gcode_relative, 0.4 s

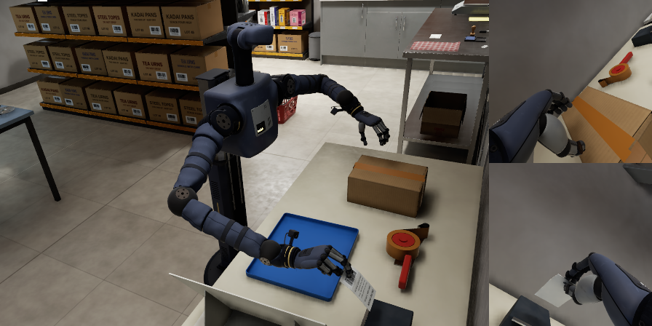R 672 -446 959, 86 11 -50, 50 6 86, 0, tips 15 43 123, 24 54 124, 6 54 124, -10 43 56, -22 42 50. L 479 268 982, 33 -9 -94, -91 25 -34, 70, tips 15 -5 124, 21 -90 125, 4 -90 125, -13 -90 122, -28 -92 108. Base. Camera 979 -1222 1786, -54 68 -49, 81 58 -9

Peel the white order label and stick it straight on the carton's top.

T1 G91 G1 X-10.7 Y-1.1 Z30.4
T2 G91 G1 X0.0 Y0.0 Z0.0 A0.0 B0.0 C0.0 S70.3
